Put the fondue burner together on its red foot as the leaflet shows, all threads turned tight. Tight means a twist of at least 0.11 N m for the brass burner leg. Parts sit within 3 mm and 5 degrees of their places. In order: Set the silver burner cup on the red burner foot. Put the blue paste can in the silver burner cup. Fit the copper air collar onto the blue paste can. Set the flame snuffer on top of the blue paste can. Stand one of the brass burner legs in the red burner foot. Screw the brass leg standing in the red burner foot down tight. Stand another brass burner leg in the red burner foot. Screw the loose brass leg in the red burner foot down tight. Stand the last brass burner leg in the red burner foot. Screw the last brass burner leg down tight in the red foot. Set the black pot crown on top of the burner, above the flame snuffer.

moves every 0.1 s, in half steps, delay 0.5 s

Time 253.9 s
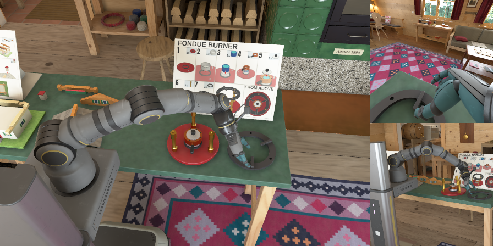C548 R553717406558581504489512401044t513501604i513577605m506536562e477638389

R517528503
hold
hold
hold
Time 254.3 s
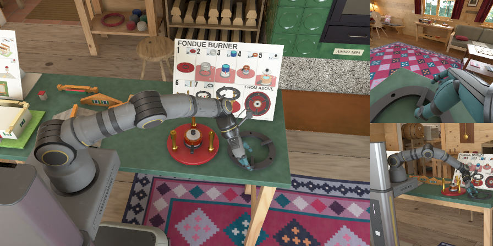C548 R556723406558582504489512401044t513501604i513577605m506536562e478644391

hold
Rt500503500i500496500
Rt500509500i500491500
Rt500512500i500487500
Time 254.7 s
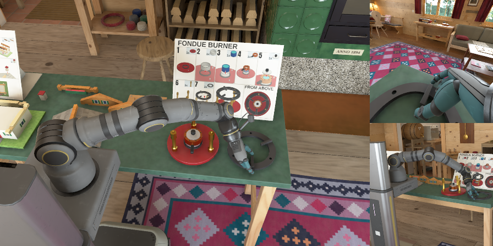C548 R558727406558581504489512401044t513501604i513577605m506536562e479649392

Rt500511500i500487500
Rt500504500i499500500
Rt501506500i501492499m500500499
Rt501516498i502482497m500500498
Rt502523496i503475495m500500497
Rm500500497
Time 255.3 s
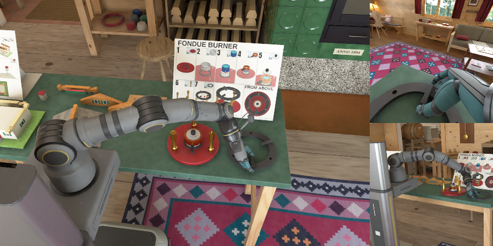C548 R558727406558581504489512401032t513508604i513569605m506536562e479649392

Rt502525495i502474494m500500497
Rm500500497
hold
Rm500500497
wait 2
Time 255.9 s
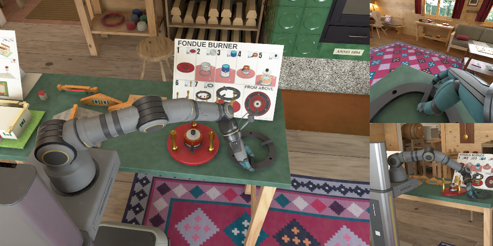C548 R558727406558581504489512401029t513510605i514567605m506536559e479649392

R505482503m500501498
R505454505
R505414513
R503386524500498500500
R500368543
R490368557502496500500t507525495m500501500
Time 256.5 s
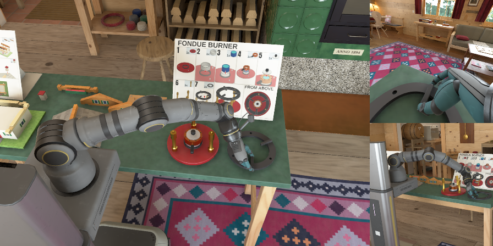C548 R558727406558581504489512401029t512510605i513567605m506536554e479649392

R463380562502496500500
R429398556
R393422539500496500500
R371440519
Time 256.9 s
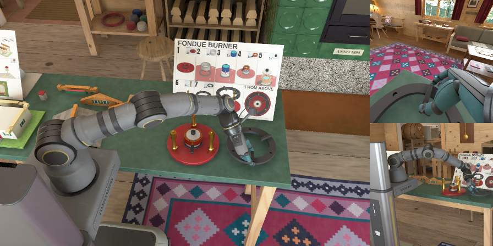C548 R558717408558581503490512401029t509510605i513567605m506537553e478643391

R356458501500498502500
R349470488500498502500
R348482484e408402467
R353488479e409414471
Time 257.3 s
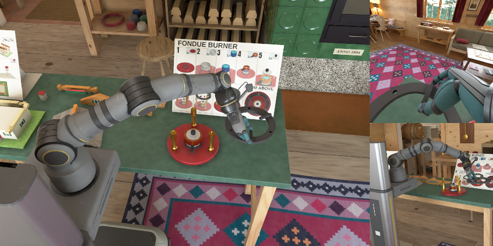C548 R553698416558581505492512401030t512510605i512566605m506538553e474631392

R368498480500498502500
R389508483
R418518487
R448524492
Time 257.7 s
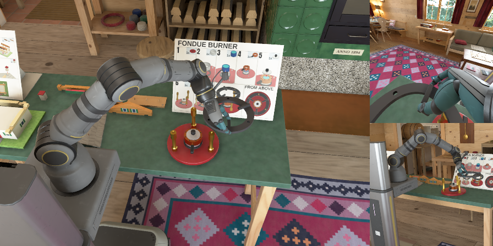C548 R532689418558581506494512401030t512510605i512566605m506538553e464614389

R473520497502500502500
R490514500
hold
hold
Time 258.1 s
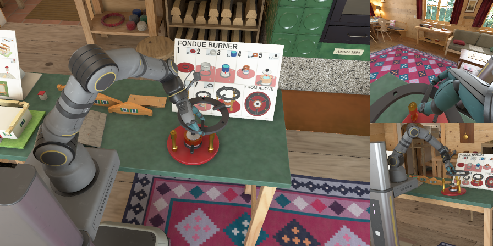C548 R511688415558581507495511401030t512510605i512566605m506538553e452604385

hold
hold
hold
hold
